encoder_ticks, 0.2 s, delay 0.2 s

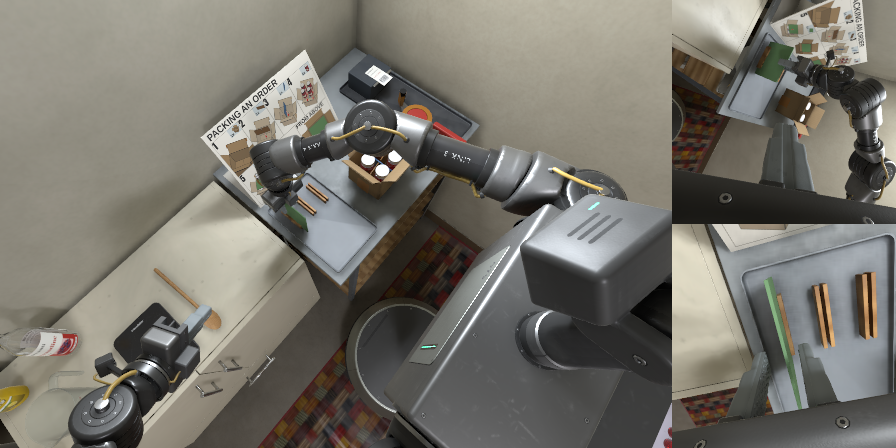R joints 90 -7 -123 49 -64 20 -26, 621 -47 117, 0 0 -100, -4 -100 0, 29. L joints 132 73 -122 124 -39 25 -2, 470 277 417, 29 -71 -64, 24 -59 77, 0. Torso joints 903. Base. Camera 231 168 1036, 24 -26 -93, -77 -63 -2
3067,1964,649,2611,1324,2280,1753,29,3555,2877,660,3458,1609,2330,2030,0,903,0,0,2048

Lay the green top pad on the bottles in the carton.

3067,1962,647,2608,1323,2282,1752,19,3555,2877,660,3458,1609,2331,2029,0,903,0,0,2048
